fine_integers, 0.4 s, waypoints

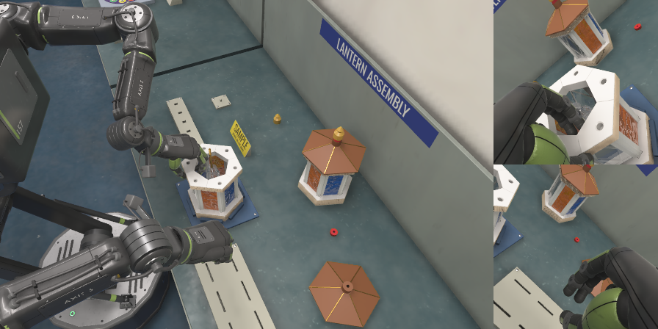R 501 -339 1011, 0 0 -100, 87 50 0, 15, tips 15 32 125, 24 62 126, 6 62 125, -10 40 66, -21 40 59. L 460 -70 936, 9 3 -100, -96 -28 -9, 25, tips 15 -24 125, 23 -64 125, 7 -64 126, -10 -43 56, -22 -42 51. Base. Camera 547 -664 1731, 6 60 -80, 100 -10 0
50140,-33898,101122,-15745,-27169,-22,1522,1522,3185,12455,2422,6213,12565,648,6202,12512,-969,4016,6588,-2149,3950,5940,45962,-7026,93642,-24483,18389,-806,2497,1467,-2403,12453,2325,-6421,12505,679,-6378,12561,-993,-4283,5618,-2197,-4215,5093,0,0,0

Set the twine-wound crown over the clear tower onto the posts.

50137,-33898,101122,-15746,-27169,-14,1548,1521,3168,12458,2428,6276,12572,646,6254,12517,-970,4019,6602,-2132,3952,5943,45744,-6895,95424,-24404,18497,-781,4781,1466,-1472,12464,2311,-7823,12510,693,-7896,12464,-993,-4083,6018,-2097,-4015,5593,-7,10,1
